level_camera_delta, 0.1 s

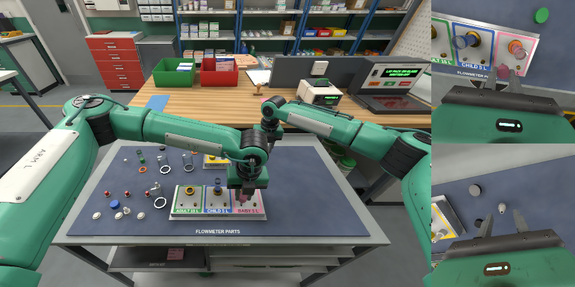R 207 514 542, -1 100 -1, 100 1 0, 46. L 86 481 295, 0 100 0, 100 0 0, 26. Base. Head 0 41. Camera 578, 0 66 75, 100 0 0

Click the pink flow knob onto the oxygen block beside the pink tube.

R500502501500501500500 L499502500500500500490 B500500500
